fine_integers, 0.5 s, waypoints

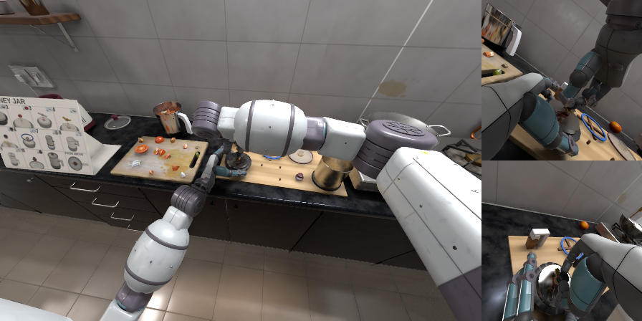R 676 104 74, 0 0 -100, 72 -69 0, 8, tips 21 38 133, 27 76 136, 9 56 78. L 662 109 41, 55 -78 -31, -83 -54 -13, 118, tips 24 -3 155, 38 -152 142, 7 -131 154. Base. Head 10 47. Camera 212 13 547, 67 12 -73, 17 -99 0
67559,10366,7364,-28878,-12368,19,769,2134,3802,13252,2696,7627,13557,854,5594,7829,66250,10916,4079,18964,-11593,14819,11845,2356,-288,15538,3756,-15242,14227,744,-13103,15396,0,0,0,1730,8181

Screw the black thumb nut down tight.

67384,10303,7260,-30133,-8853,78,0,2828,5709,12447,3011,5763,12535,857,5598,7823,66328,11061,4035,19024,-11531,14829,10335,2086,-2822,15547,3749,-15248,14223,744,-10703,15492,-16,19,-2,1726,8173
